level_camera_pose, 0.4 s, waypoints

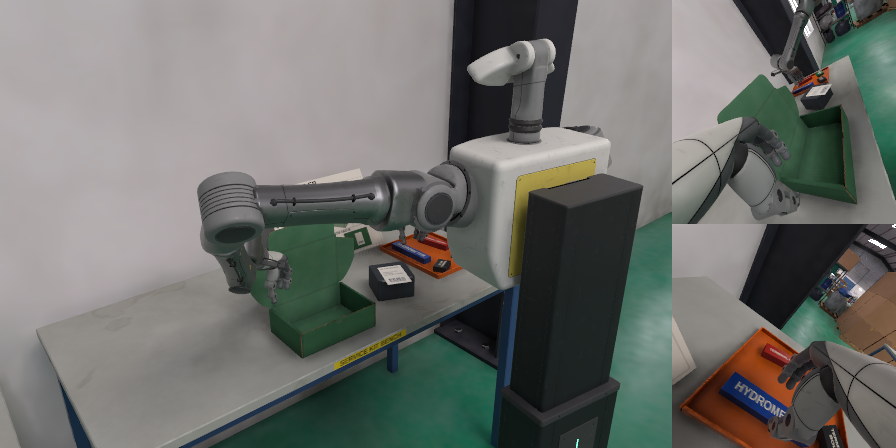R 238 856 1886, 0 100 0, 81 0 59, 47, tips 13 19 134, 25 83 136, 7 82 136, -12 83 131. L -170 731 1303, 4 99 13, -30 14 -95, 44, tips 14 -21 134, 25 -81 135, 6 -81 135, -11 -82 131. Base. Camera 1726, -1 39 92, 100 3 0
R560714722500600500581500559047t500500500i500500500m500500500r500500500 L458683576504599513470514405044t500500500i500500500m500500500r500500500 B500500500

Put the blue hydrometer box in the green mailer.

R559725722500600500581500559047i500499500 L457683576504599513470514405044
